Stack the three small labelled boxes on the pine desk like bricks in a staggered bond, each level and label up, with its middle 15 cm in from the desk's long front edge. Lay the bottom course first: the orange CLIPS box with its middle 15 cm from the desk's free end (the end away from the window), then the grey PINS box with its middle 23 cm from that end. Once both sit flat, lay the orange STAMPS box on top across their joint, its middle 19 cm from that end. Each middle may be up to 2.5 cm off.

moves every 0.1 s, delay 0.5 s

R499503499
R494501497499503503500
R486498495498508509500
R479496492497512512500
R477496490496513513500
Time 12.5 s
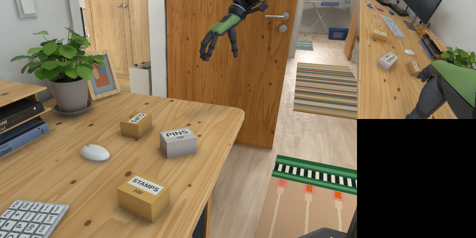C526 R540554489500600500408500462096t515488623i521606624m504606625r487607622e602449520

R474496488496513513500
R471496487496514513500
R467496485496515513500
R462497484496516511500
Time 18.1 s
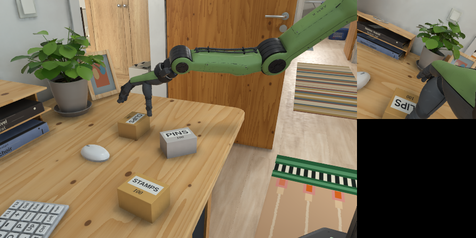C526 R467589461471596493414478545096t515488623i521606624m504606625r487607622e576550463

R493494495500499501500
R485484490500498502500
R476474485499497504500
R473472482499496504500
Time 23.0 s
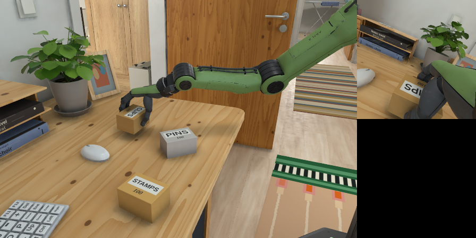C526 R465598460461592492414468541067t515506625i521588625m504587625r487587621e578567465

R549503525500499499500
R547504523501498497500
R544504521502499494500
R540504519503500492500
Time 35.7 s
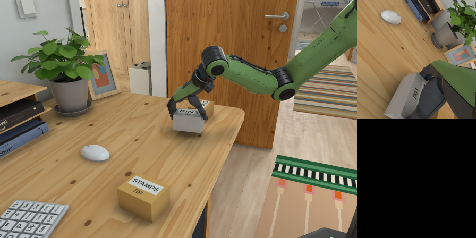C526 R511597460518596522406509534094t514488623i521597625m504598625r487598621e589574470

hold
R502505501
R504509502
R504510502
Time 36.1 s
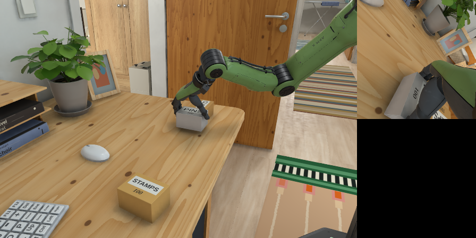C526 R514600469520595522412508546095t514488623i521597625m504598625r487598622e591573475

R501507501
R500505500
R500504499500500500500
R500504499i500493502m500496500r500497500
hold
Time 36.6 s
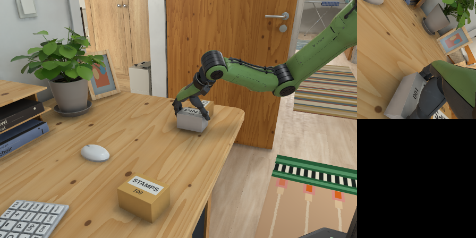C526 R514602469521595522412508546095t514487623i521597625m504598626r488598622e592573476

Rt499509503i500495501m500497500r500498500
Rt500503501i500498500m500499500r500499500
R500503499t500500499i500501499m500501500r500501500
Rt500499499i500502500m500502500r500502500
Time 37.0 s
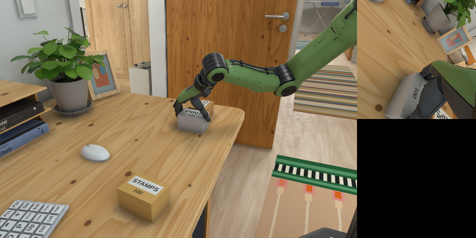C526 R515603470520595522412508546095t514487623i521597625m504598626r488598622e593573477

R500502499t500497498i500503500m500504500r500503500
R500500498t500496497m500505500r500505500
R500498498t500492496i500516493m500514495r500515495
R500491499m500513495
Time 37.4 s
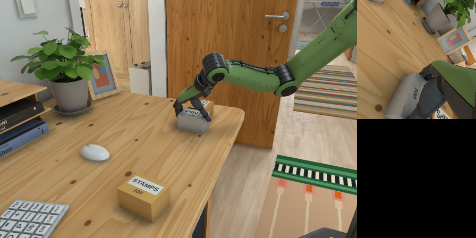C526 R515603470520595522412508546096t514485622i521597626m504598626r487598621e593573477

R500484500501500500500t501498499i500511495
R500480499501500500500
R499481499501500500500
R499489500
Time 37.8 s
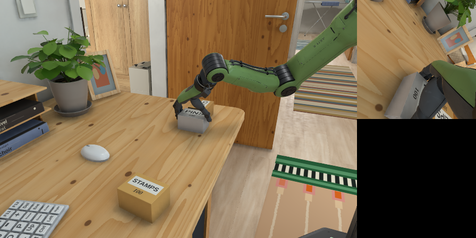C526 R515603470520595522412508546096t514483620i521601625m504602626r487602622e593573477

R500497500
hold
hold
R497496489500494500500t500507504i500491505m500491504r500493505
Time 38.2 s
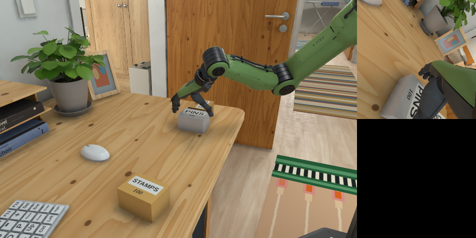C526 R515597469520595523412507547096t515479618i521615619m504615621r487615617e591572477

R494492477499488500500t500511506i500488506m500489505r500489505
R491492467498484501500i500493504m500495503
R490496463497483500500t500504502i500495502m500496501
R490498461498482500500i500501500
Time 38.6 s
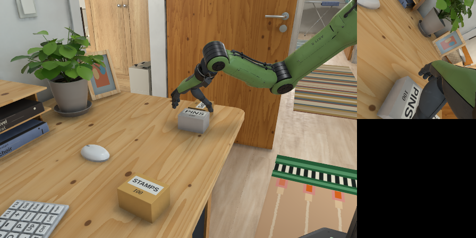C526 R515594469520595524412507547096t515479618i521615619m504615621r487615617e590571477

R489500460498481501500t500505501i500498501m500496501
R489501459498481501500t500501501i500497501m500499501
R489501459498482501500t500507502i500494502m500497500
R489500458498482502500t500499500i500499500m500500499
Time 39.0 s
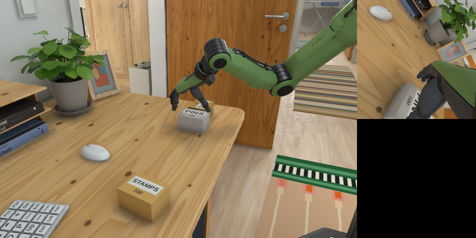C526 R513592464518595525407507537096t515486622i521606624m504606625r487607621e589572473

R489501458499482502500i500501500
R489501458499481502500i500503499m500502500
R489501457500481502500
R489500456500482503500
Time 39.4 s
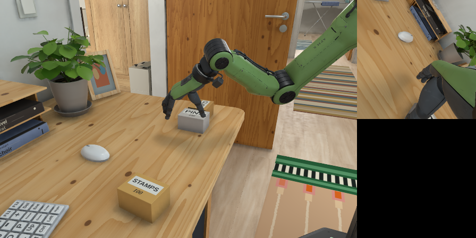C526 R507591446509596526401508507096t515491624i521604625m504603626r487604622e586575462

R489500456500482503500
R489500456501482503500
R489501455502482503500
R489501454502482504500
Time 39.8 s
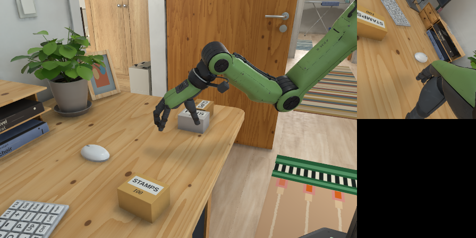C526 R502591430500597526402505481096t515491624i521602626m504603625r487604622e585576450

R489500454502482504500
R489500454503482505500
R489501454503482505500
R489502454503483505500
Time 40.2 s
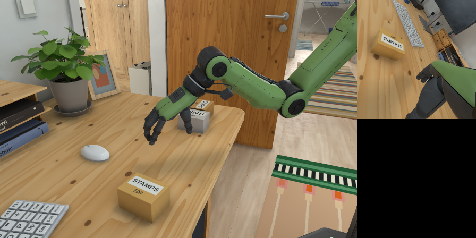C526 R497590412490596525410502456096t515491624i521603625m504604625r487604622e583575438

R489503455504483506500
R490507460504485506500
R493510469503488505500
R497508482502493503500
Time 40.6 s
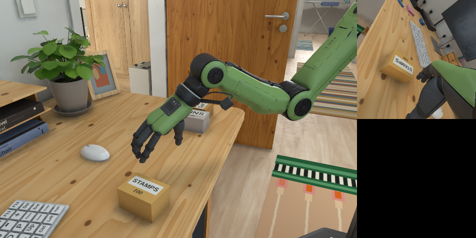C526 R491590393478594525424500434096t515491624i521603625m504604625r487604622e580571425

R499503493
hold
hold
R502515499t500505500i500495500m500496500r500496500
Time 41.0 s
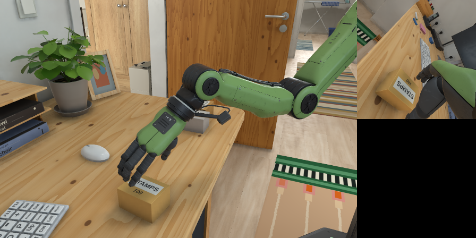C526 R485591376466591524442500418096t515491624i521603625m504604625r487604622e577565415

R502528500t500513500i500487500m500488500r500488500
R502532500t500513500i500488500m500488500r500488500
R501525500t500512500i500489500m500488500r500488500
R501515500t500513500i500488500m500488500r500488500
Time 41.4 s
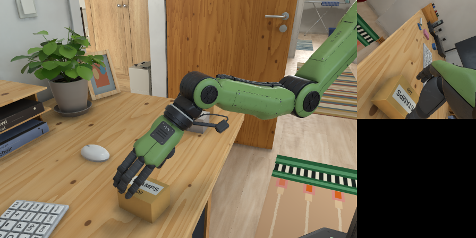C526 R484593371462589523447500415096t515491624i521603625m504604625r487604622e577563413

Rt500514500i500488500m500488500r500488500
Rt501504500i500499500m500501500r501500500
Rt501511500i500499500m500502500r501500500
Rt501517499i500496500m500501499
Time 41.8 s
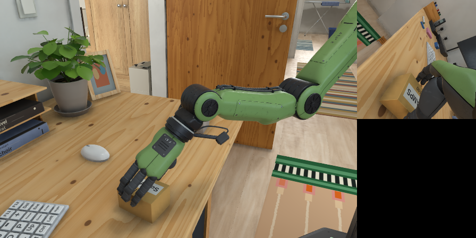C526 R485601371462590523447500415076t515502624i521591625m504594625r487594622e578565413

Rt501518499i500493500m500497499r500499500
Ri500491500m500495500
hold
hold
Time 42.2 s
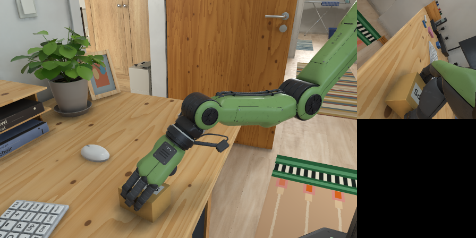C526 R485604371462589523447500415065t515505624i521585625m504585626r487585622e579565413

R501491505499502499500t500516499
R503480513499504498500
R506476529498508497500
R511481542498513495500
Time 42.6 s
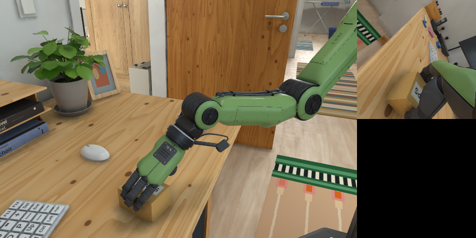C526 R485604371462589523447500415065t515508624i521587625m504588625r488588622e579565413

R513487551498516495500
R514490553498517495500
R514493555498518496500
R514492555498519496500
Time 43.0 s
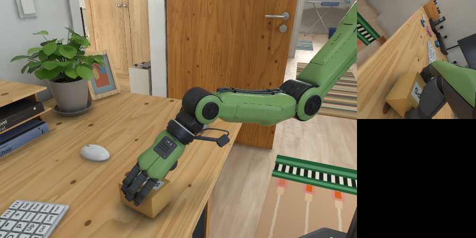C526 R486600373464590523445500416064t515508624i521587625m504587626r488588622e579566415

R514493555499520497500
R514493554499520497500
R514494553500520498500
R514493552500520498500
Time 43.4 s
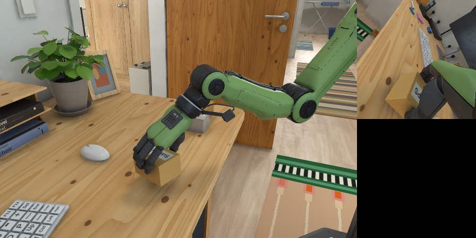C526 R492594392475593527429501429064t515508624i521587625m504587626r488588622e582572425

R514494551501520499500
R513494549501519499500
R513494549502519499500
R513493548502520500500
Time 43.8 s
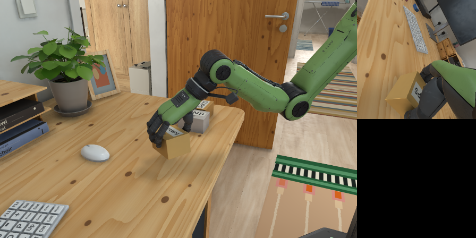C526 R498591411485594529415502448064t515508624i521587625m504587626r488588622e585577439

R513494547503520500500
R513494546503519500500
R513494546504519501500
R513495546505519501500
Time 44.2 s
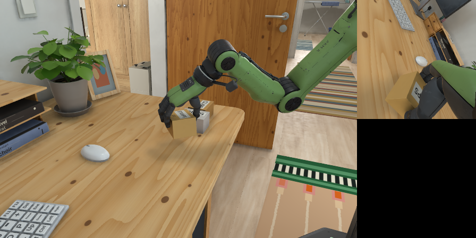C526 R505588432495595532404504474064t515508624i521587625m504587626r488588622e587577455

R513498547506518501500
R513503545506517501500
R511510537505514501500
R508515526503509501500
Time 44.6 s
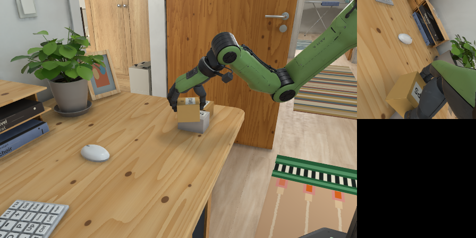C526 R511585454506594535400504505064t515508624i521587625m504587626r488588622e588574469

R504512514502504500500
R501506505
hold
R500501499
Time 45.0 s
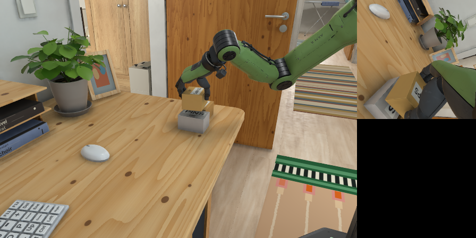C526 R517584473514591539405501531064t515508624i521587625m504587626r488588622e592569483

hold
hold
R500505498
R500509498499500500500
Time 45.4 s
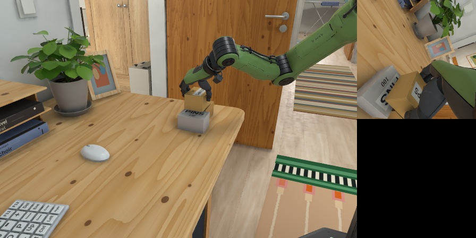C526 R520588480517590540408500539064t515508624i521587625m504587626r488588622e595567488

R500510498
R500507499
R500505499
hold
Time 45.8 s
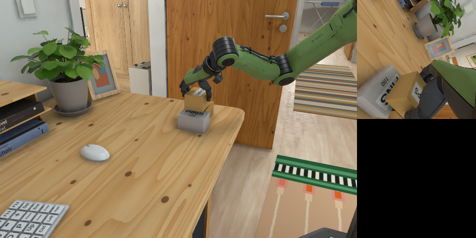C526 R520588480517590540408500539064t515508624i521587625m504587626r488588622e595567488

hold
R499503499t500508500i500496500m501498500r500499500
Rt501500500i501500500m500499500r500500501
R500502499t500499500i500502500m500502500r500502500
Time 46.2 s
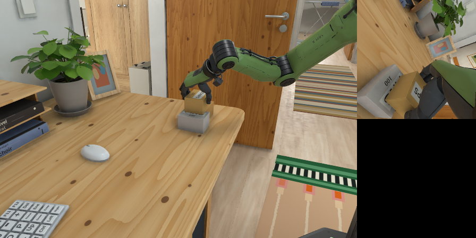C526 R520590480516590540408500539064t515508624i521587625m504587625r488588622e596568488

Rt500498500i500503500m500503500r500503500
Rt500497500i500504500m500504500r500504499
Rt500491500i500507500m500507500r500508500
Rt500487500i500509501m500512500r500510500
Ri500508500m500509500r500509500
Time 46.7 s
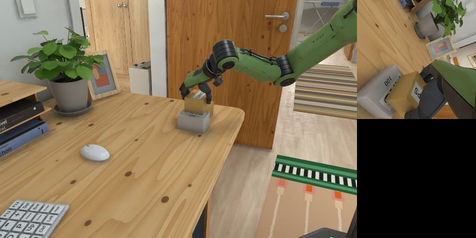C526 R520590480516590540408500539066t515507624i521587625m504588625r488588622e596568488

hold
R499499499
R499489499501500500500t500501500i500504499
R498476499502500500500i500504499
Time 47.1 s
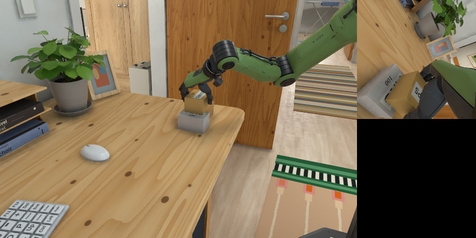C526 R520591480517590540408500539080t515500624i521595626m504594626r488595622e596568488

R492464501502501500500
R485460504502501500500
R473464508
R465472511499499500500
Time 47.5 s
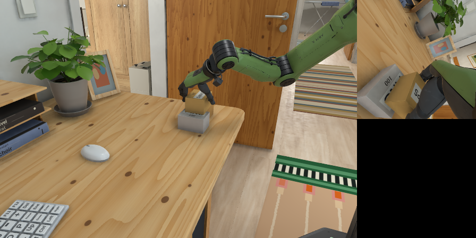C526 R520590480517590540408500539092t515492624i521597627m504601626r488602622e596568488

R465481511
R472488509498499500500
R484494505
hold
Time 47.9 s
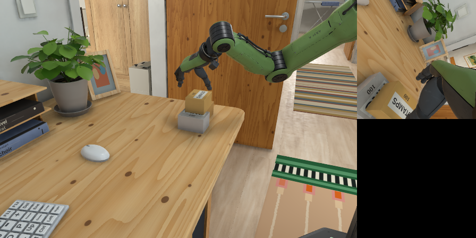C526 R517577481517589542408499540093t515493624i521601626m504601626r488602622e589564487

hold
hold
R500501500
hold
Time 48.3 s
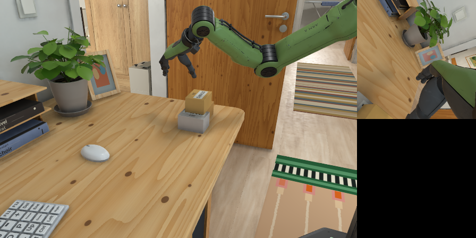C526 R502567485517590540408501539093t515493624i521601626m504601626r488602622e578558482

hold
hold
hold
hold
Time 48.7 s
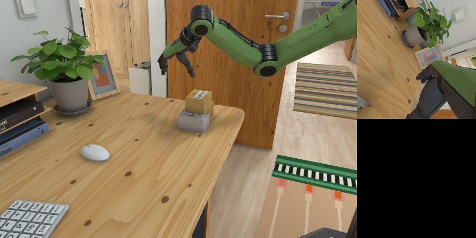C526 R502567486517590540408500539093t515493624i521601626m504601626r488602622e577557482

hold
hold
hold
hold
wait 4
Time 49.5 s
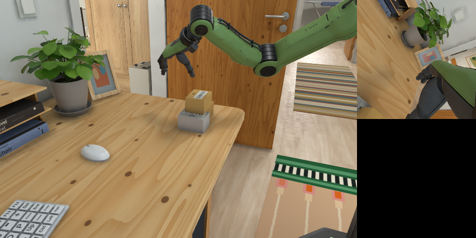C526 R502567486517590540408500539093t515493624i521601626m504601626r488602622e577557482

hold
hold
hold
hold
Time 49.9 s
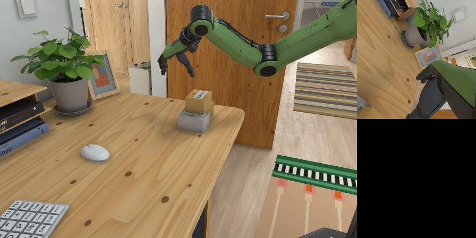C526 R502567486517590540408500539093t515493624i521601626m504601626r488602622e577557482

done
